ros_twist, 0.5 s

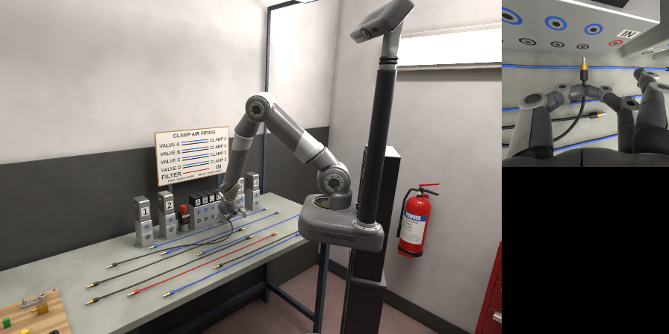R 570 -182 53, 25 -47 -85, -58 -78 26, 0, tips 0 -13 159, 30 93 177, 0 7 163, -30 93 177. Base. Camera 47 1106 720, 29 -92 -27, -95 -30 2

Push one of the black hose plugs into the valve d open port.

twist: {linear: {x: 0.000, y: 0.000, z: 0.000}, angular: {x: 0.00, y: 0.00, z: 0.00}}
gripper: {position: 0.000}
thumb: {thumb_x: 0.000, thumb_y: 0.000, thumb_z: 0.000}
index: {index_x: 0.000, index_y: 0.002, index_z: 0.000}
middle: {middle_x: 0.000, middle_y: 0.000, middle_z: 0.000}
ring: {ring_x: 0.000, ring_y: 0.002, ring_z: -0.001}
cmd_vel: {linear: {x: 0.000, y: 0.000}, angular: {z: 0.000}}
